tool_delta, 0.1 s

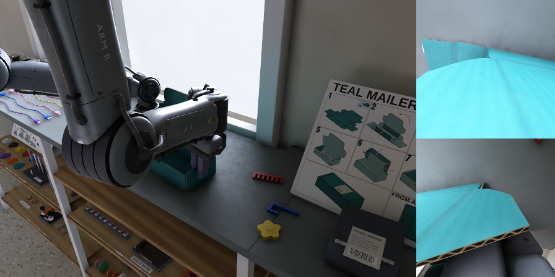R -32 524 702, -8 99 8, 73 11 -67, 13. L -180 550 842, 1 100 0, 74 -1 -67, 22. Base. Camera 565, -1 52 86, 100 2 0

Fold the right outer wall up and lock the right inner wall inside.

R494504510499499500492 L497493507501500500501 B500500500
